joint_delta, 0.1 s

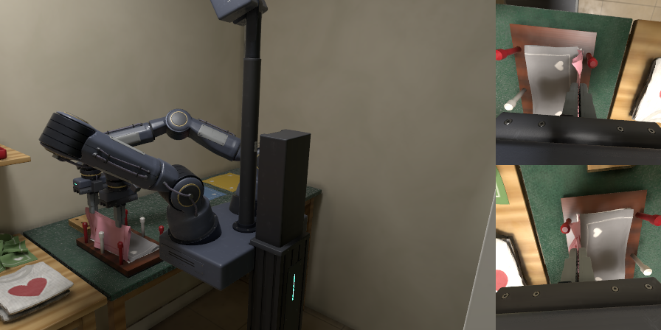R joints -41 81 23 43 -36 77 -118, 458 257 157, 0 1 -100, 0 -100 -1, 2. L joints 73 39 81 136 -68 67 53, 297 256 155, 0 1 -100, 0 100 1, 2. Torso joints 573. Base. Camera -712 883 680, 59 -76 -27, -78 -62 4

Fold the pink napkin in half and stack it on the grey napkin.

R534471505584497423511498 L416512436512455504570498 B500500500
